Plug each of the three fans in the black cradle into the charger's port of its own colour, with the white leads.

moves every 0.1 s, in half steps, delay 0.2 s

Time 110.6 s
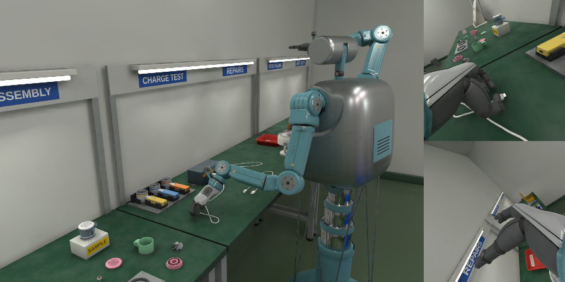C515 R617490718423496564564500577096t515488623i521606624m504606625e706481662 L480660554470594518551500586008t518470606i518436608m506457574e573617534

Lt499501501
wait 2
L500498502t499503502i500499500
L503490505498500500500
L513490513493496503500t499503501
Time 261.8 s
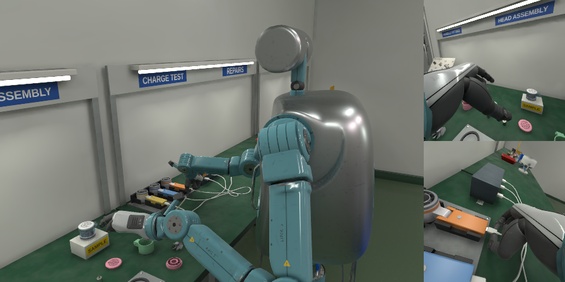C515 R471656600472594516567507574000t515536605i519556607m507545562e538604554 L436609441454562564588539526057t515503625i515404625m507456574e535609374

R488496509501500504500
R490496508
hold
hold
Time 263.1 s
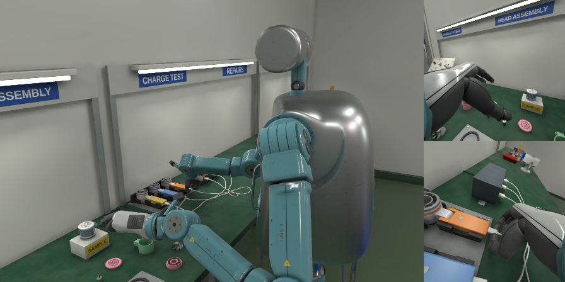C515 R471656601469593517566509575000t515536606i519556607m507545562e539604554 L436609441454562564588539526057t515503625i515404625m507456574e535609374

R500498500t504518489i504482489
Rt501507497i501493497
R500500502t500499500i500500501
Ri500501500
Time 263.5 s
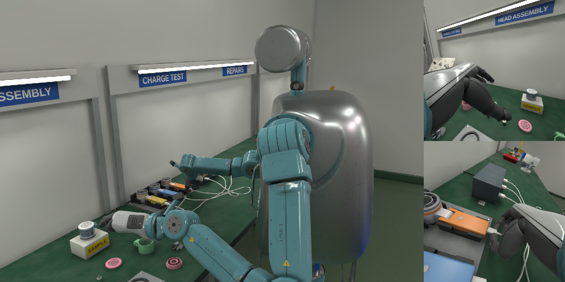C515 R471656601468593517565509575000t515536606i519556607m507545562e540605554 L436609442454562564588539526057t515503625i515404625m507456574e535609374

Rt500498499i500501499
Rt501498500i500501499
Rt501494500i500505499m500500502
Rt502493502i499507500m500499506
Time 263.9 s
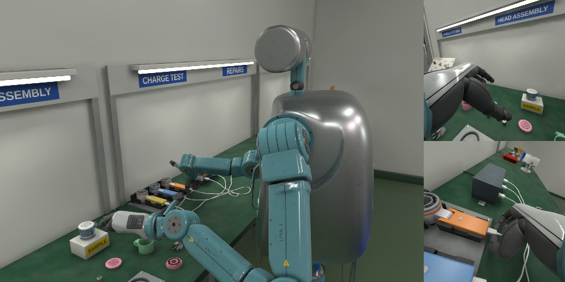C515 R471656601468593517565509575004t515533606i518559607m507545562e540605554 L436609441454562564588539526057t515503625i515404625m507456574e535609374

Rt502496500m500498507
Rt501500500i499502501m500499507
Rt501501499m499500506
hold
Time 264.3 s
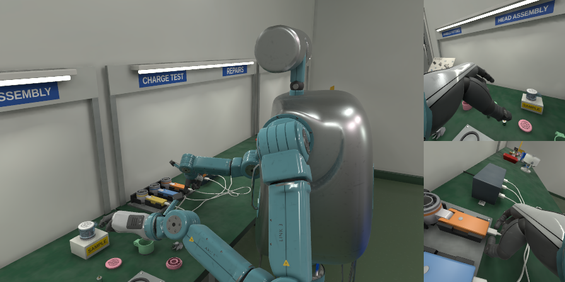C515 R471656601468593517566509575012t517528607i517565608m507543570e540605554 L436609441454562564588539526057t515503625i515404625m507456574e535609374

hold
R505494497m500500501
R510484492t500497500i500503499
R517470488502498500500
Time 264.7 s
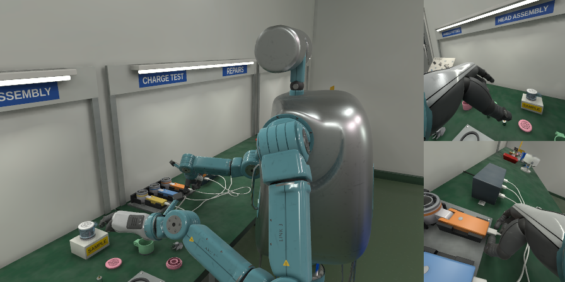C515 R471655601468593517565509575011t517528606i517565608m506543573e540605554 L436609442454562564588539526057t515503625i515404625m507456574e535609374

R522458485502494500500i500502500
R522454485506486501500t499494500i499506500e540518512
R518454484510480502500t499497500i499503500e543516516
R512458484514474503500t499493501i499507500
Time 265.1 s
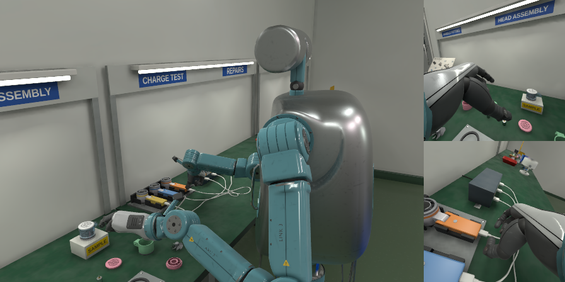C515 R475647598466593517562508578017t517524606i517569608m506543574e547609555 L436609441454562564588539526057t515503625i515404625m507456574e535609374

R506460485516468504500t500498500i500503500
R503462486516466504500t499493502i499507502
R505462487516466504500t500498500i500502500
R506462485516466504500t499493505i499506505
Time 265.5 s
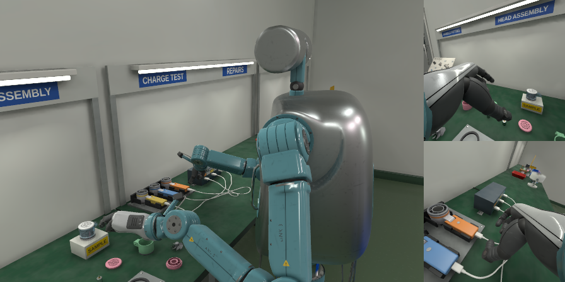C515 R477638595460590519543500590026t516518607i516576608m506543574e556611558 L436609441454562564588539526057t515503625i515404625m507456574e535609374

R505462487516466504500t499496504i499503501
R505464487515466506500t499493509i499507509
R505464487515466506500t500492512i500508514e547490534
R506464483515466508500t501488512i500514513e549488534
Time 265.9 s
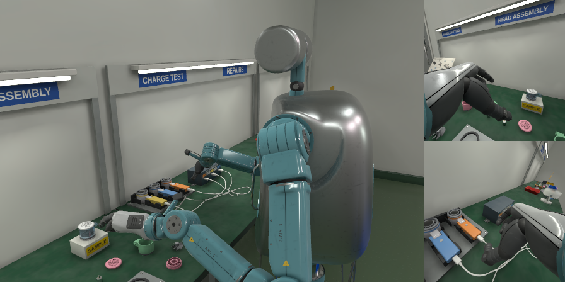C515 R477630592452586518519490598036t515512613i515582613m506543574e566611563 L436609441454562564588539526057t515503625i515404625m507456574e535609374

R508468481512466509500t502491507e552486531
R509470478509466512500t502494502e555486527
R510472476509466514500t500497501e557482528
R510474474507466514500t499498500e557478528
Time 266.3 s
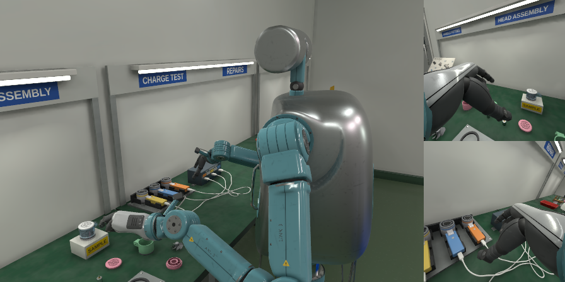C515 R479623588443581513496481598055t517500624i515596626m506543574e577609570 L436609441454562564588539526057t515503625i515404625m507456574e535609374

R509474471507466516500t498499500e555474527
R509474471507468516500e555470527
R510476474507468516500
R510476474507466516500
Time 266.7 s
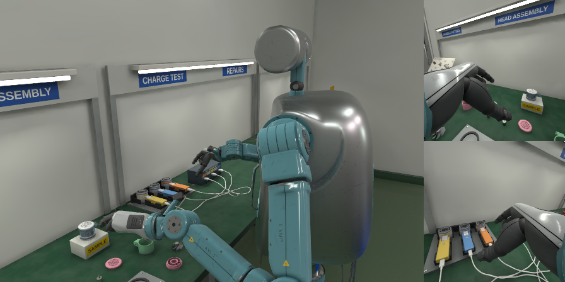C515 R480617581432574502475474593057t515498625i515596626m506543574e589603576 L436609441454562564588539526057t515503625i515404625m507456574e535609374

R508474473507466516500
R508474473507466514500
R507478477505470514500
R507484481504476511500
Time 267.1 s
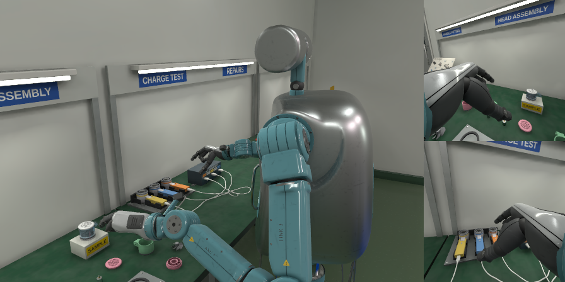C515 R482611575426566488456465583057t515498625i515596626m506543574e598595581 L436609441454562564588539526057t515503625i515404625m507456574e535609374

R505488487503484507500
R501494494
hold
R500502500500500500500
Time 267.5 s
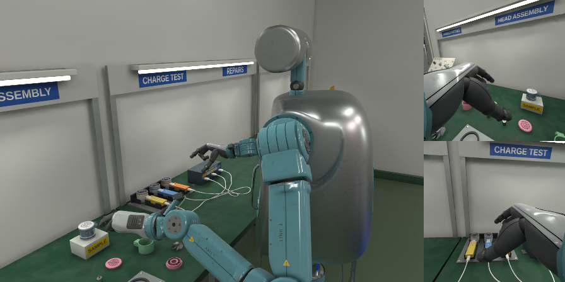C515 R483608572424562480448461576057t515498625i515596626m506543574e602591583 L436609441454562564588539526057t515503625i515404625m507456574e535609374

hold
R500500500
hold
hold
R500500502
hold
R500498502
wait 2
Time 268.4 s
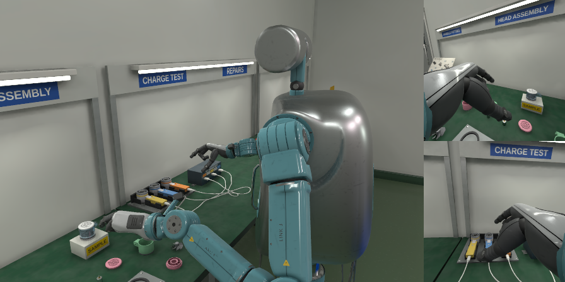C515 R483608572424562480448461576057t515498625i515596626m506543574e602591583 L436609441454562564588539526057t515503625i515404625m507456574e535609374

hold
hold
hold
hold
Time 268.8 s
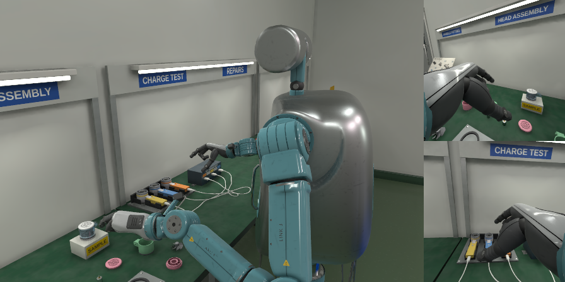C515 R483608572424562480448461576057t515498625i515596626m506543574e602591583 L436609441454562564588539526057t515503625i515404625m507456574e535609374

hold
hold
hold
hold
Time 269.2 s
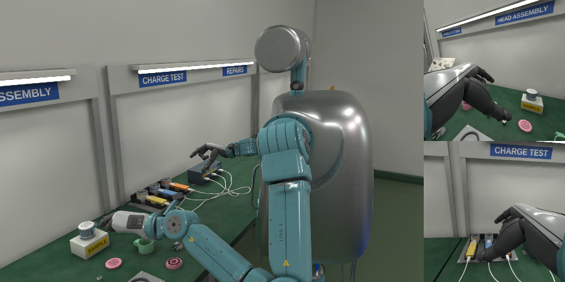C515 R483608572424562480448461576057t515498625i515596626m506543574e602591583 L436609441454562564588539526057t515503625i515404625m507456574e535609374

done
